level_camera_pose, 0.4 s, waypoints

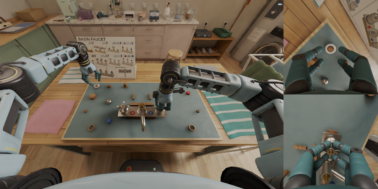R 103 433 268, 0 100 0, 15 0 -99, 2, tips 19 -6 131, 19 12 130, -19 8 131, -19 -10 131. L -329 452 484, 0 100 0, 66 0 75, 38, tips 19 27 131, 19 -27 131, -19 -27 131, -19 27 131. Base. Head 0 51. Camera 534, 0 78 63, 100 0 0
R526608317500600500515500401002t500500500i500500500m500500500r500500500 L418613371500600500566500575038t500500500i500500500m500500500r500500500 B500500500 E500500

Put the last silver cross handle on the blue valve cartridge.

R526608317500600500515500401004t500498500i500502500m500502500r500498500 L418621371500600500566500575038m500501500
